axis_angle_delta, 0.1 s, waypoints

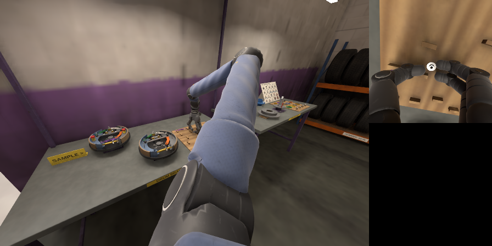R 221 -1031 13, 0 0 -100, -83 55 0, 20, tips 0 -23 159, 15 21 160, -15 20 160. Base. Head -76 27. Camera 73 -100 576, 22 -86 -46, -97 -24 0

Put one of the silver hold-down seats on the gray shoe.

position: -0.1 0.0 -1.2; rotation: -0.47 0.49 0.73 0.3; gripper: 2.1; thumb: 0.0 0.0 0.0; index: 0.0 0.0 0.0; middle: 0.0 0.0 0.0
base: 0.0 0.0 0.0
head: 0.5 0.1
